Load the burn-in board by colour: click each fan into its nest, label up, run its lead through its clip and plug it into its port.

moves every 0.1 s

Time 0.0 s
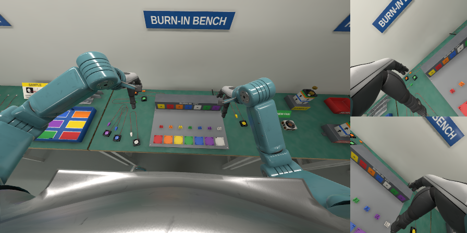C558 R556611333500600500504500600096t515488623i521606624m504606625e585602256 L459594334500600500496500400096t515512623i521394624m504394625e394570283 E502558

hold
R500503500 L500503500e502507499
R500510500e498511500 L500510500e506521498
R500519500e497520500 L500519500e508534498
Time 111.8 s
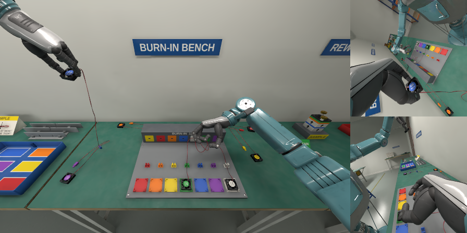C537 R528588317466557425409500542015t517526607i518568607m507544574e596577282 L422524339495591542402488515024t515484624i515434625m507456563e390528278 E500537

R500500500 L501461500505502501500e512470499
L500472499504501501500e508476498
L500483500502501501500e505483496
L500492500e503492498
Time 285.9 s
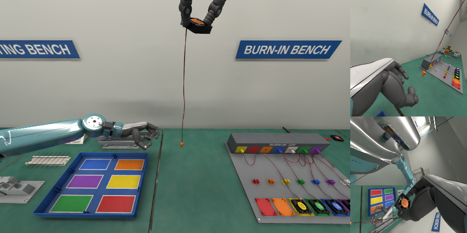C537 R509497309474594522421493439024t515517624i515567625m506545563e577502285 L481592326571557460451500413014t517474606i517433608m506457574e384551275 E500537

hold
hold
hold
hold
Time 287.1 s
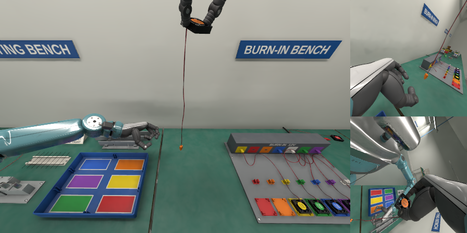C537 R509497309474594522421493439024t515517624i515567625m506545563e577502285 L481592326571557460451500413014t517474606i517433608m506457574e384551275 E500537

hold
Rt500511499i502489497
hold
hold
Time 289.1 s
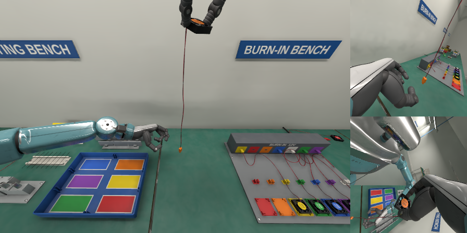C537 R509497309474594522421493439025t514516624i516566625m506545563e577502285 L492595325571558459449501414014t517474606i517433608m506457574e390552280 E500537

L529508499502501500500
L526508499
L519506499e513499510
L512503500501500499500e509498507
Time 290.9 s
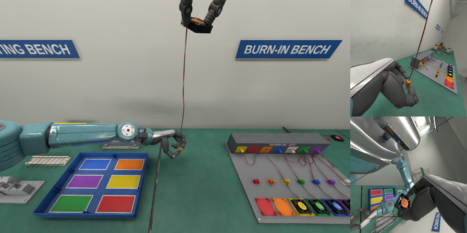C537 R509497309474594522421493439024t515516624i516566625m506545563e576502285 L508599319567559455443502418014t517474606i517433608m506457574e401551288 E500537

L500500500t500498500i500503500
Lt501495500i501505500
Li501505500
Lt500497500i500505500
Lt500498500i500505500
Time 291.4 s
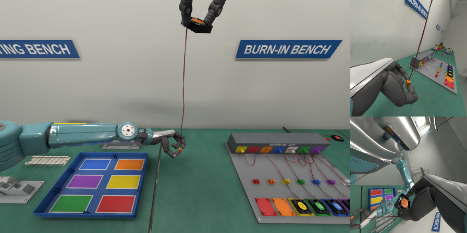C537 R509497309474594522421493439024t515516624i516566625m506545563e576502285 L508599319567559455443502418007t518469606i518438608m506457574e401551288 E500537

Li501505500
Lt500498500i501505500
Lt500497500i501505500
Lt500500499i500501500
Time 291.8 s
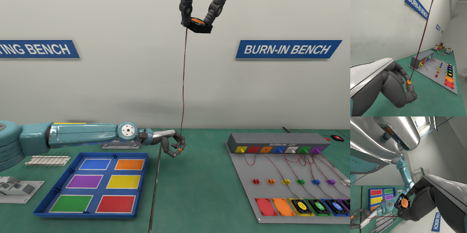C537 R509497309474594522421493439024t515516624i516566625m506545563e576502285 L508599319567559455443502418002t518467607i519443609m506457574e401551288 E500537

Lt500498498i500503497m500500499
Lt501494497i501506496m500500497
Lt501492496i501507495
Lt501493497m500500497
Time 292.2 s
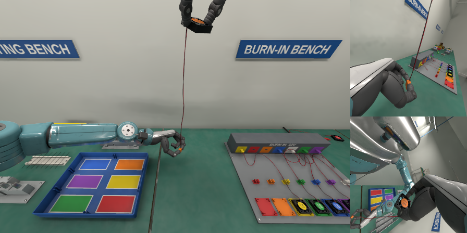C537 R509497309474594522421493439024t515516624i516566625m506545563e576502285 L508599319567559455443502418001t518466606i519443608m506457572e401551288 E500537

Lt501492496i502509495m500500497
Lm500500497
Lt500492496m500500497
hold
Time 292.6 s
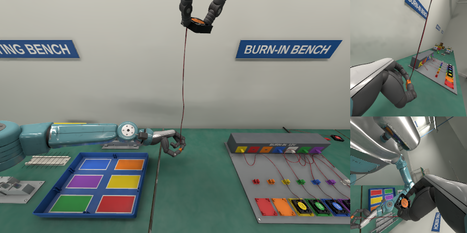C537 R509497309474594522421493439024t515516624i516566625m506545563e576502285 L508599319567559455443502418001t518466606i520443608m506457568e401551288 E500537

Lm500500497 B500499500
B500495500
Lm500500497 B499487500
B498477500
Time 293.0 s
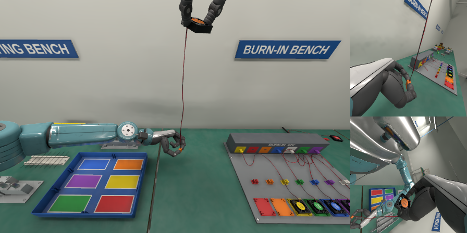C537 R509497309474594522421493439024t515516624i516566625m506545563e577502284 L508599319567559455443502418001t518466606i520443608m506456565e401551288 E500537

B497468500
Lm500499499 B497460500
B496453500
B496447500
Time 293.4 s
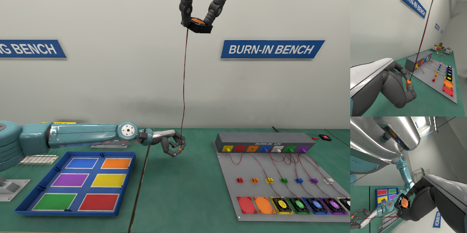C537 R509497309474594522421493439024t515516624i516566625m506545563e577502284 L508599319567559455443502418001t518466606i520443608m506456563e401551288 E500537

B495441499
B495437499
B495434500
B495433500
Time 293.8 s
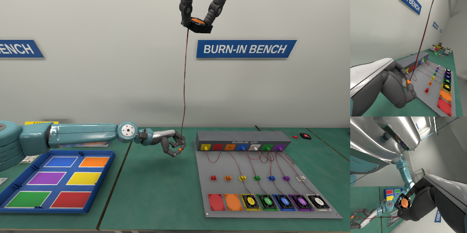C537 R509497309474594522421493439024t515516624i516566625m506545563e576502285 L508599319567559455443502418001t518466606i520443608m506456563e401551288 E500537

B494433500
B494434500
B495437500
B495440499
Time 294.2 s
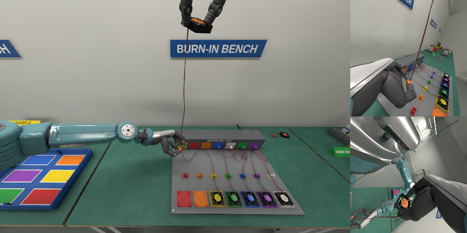C537 R509497309474594522421493439024t515516624i516566625m506545563e576502285 L508599319567559455443502418001t518466606i520443608m506456563e401551289 E500537

B496445499
B496451500
B497458500
B497466500
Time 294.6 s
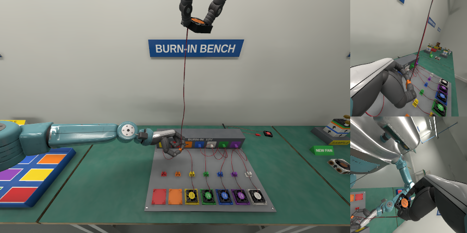C537 R509497309474594522421493439024t515516624i516566625m506545563e576502285 L508599319567559455443502418001t518466606i520443608m506456563e400551288 E500537

B498475500
L499500500 B499484500
B499493500
hold
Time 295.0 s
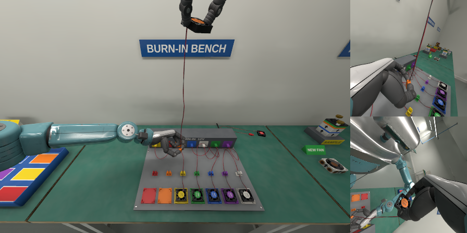C537 R509497309474594522421493439024t515516624i516566625m506545563e576502285 L508599319567559455443502418001t518466606i520443608m506456563e400551288 E500537

hold
hold
hold
hold
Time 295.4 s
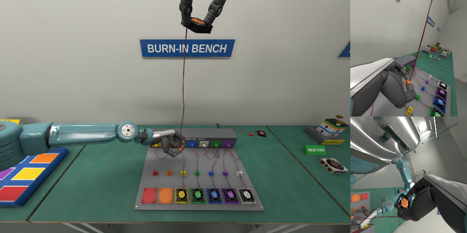C537 R509497309474594522421493439024t515516624i516566625m506545563e576502285 L508599319567559455443502418001t518466606i520443608m506456563e401551288 E500537

hold
R500505499500501500500 L499498501501501501500
R500511498499502499500 L499495503502502503500
R500521498499503499500 L498492505505504506500
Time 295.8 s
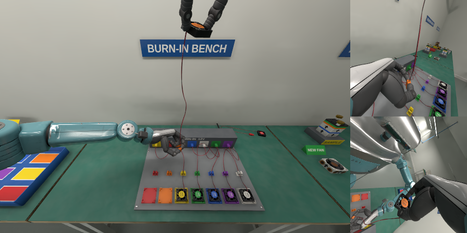C537 R509499309475594522420493440024t515516624i516566625m506545563e578503285 L507598320565561454442502419001t518466606i520443608m506456563e401550289 E500537

R499529496498504499500 L496488506507506508500
R499538495497505498500 L495484507509508510500
R498543494497506498500e523520502 L494483509510509512500
R498545494497507498500e523519500 L493482509511510512500
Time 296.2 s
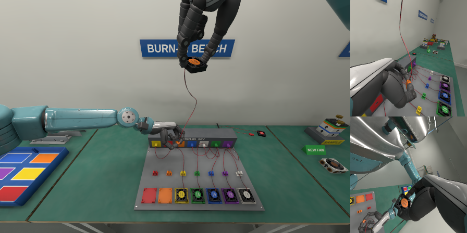C537 R509514307479596521416494446024t515516624i516566625m506545563e587511287 L505592323551574457433503426001t518466606i520443608m506456563e404540290 E500537

R499544494497507498500e520519500 L494482509512510511500
R499544494497506498500e518520500 L494482508512509511500
R498545493497506498500e516520500 L494483508513509511500
R498545493497507498500e515519499 L494482508513509510500
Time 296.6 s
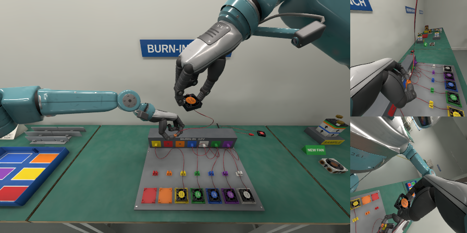C537 R508534304484597519411494455024t515516624i516566625m506545563e595520287 L501585327532588466423503437001t518466606i520443608m506456563e407530291 E500537

R499545494497507498500e513518498 L494483508513509509500
R498545495497506499500e510516499 L494483508513509509500
R497544494497506499500 L494482508514509508500t502492496
R495544493497507498500 L494483507514509508500
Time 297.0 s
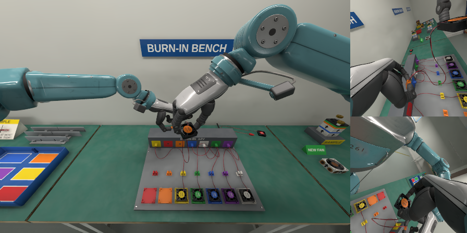C537 R507553301488598516407495464024t515516624i516566625m506545563e600527286 L498578331516597481415504448002t518466606i520443608m506456563e409523290 E500537

R492544493497507498500 L495483507514509507500
R489543494497507499500 L497482508515509507500e504484496
R487543493496507499500 L498483508515509507500e504485496
R486543493496507499500 L499483507515509506500e502488496
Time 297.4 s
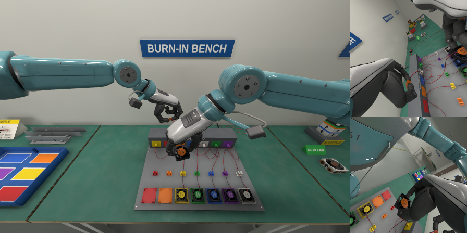C537 R503572298492599512403495475024t515516624i516566625m506545563e599533288 L496571335505600502408505461002t519466606i520443608m506456563e410517289 E500537

R485543493497506499500 L499483508515509505500e501490496
R485542493497506499500 L499482508516509504500e500489495
R486543493497507499500 L500482508516509504500e498490494
R486543493497507499500 L499483508516509503500e497493495
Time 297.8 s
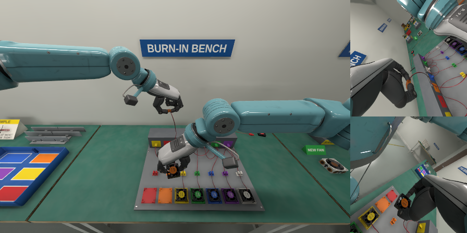C537 R497590295495600507401496484024t515516624i516566625m506545563e594540291 L495563339500597524403506475002t519466606i520443608m506456563e411513287 E500537

R486543493497507500500 L499484508516509503500
R488543494497507500500 L498483508516509502500
R491542495497507500500 L499483508516508501500
R494538497497506500500 L499485507514507501500
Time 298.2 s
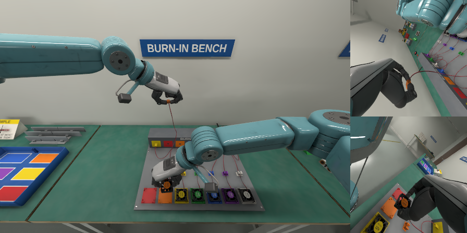C537 R492609292496600503400496495024t515516624i516566625m506545563e589550294 L495555344502588547401507490002t519466606i520443608m506456563e408511285 E500537

R497532499498505499500e494518500 L499488506512506501500
R499523500499503499500e497513499 L499492504509505500500
R500514501499502500500e499508499 L499495503505503500500
R500507500 L499498501502501500500
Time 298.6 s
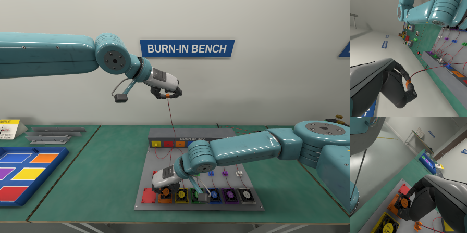C537 R491620292497600500400497500024t515516624i516566625m506545563e587556294 L495551346505581558400508498002t519466606i520443608m506456563e407511284 E500537

R500502500
L500500500
hold
hold
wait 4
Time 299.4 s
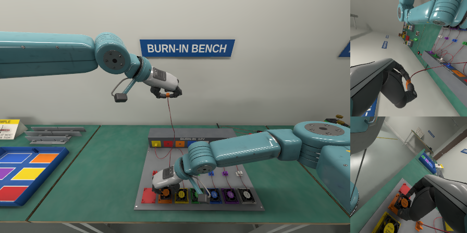C537 R491620292497600500400497500024t515516624i516566625m506545563e587556293 L495551346505581558400508498002t519466606i520443608m506456563e406511284 E500537

R499502500500501500500 L499500500
R498504501
R498507501500501500500
R498509501500502500500
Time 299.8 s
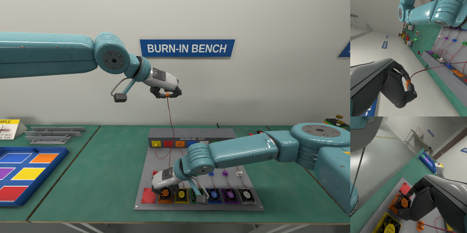C537 R490622292497600500400497502024t515516624i516566625m506545563e586558293 L494551346505581558400508498002t519466606i520443608m506456563e406511284 E500537

R498509500
R499508500
R500506500
R500504501t501509499i501492498
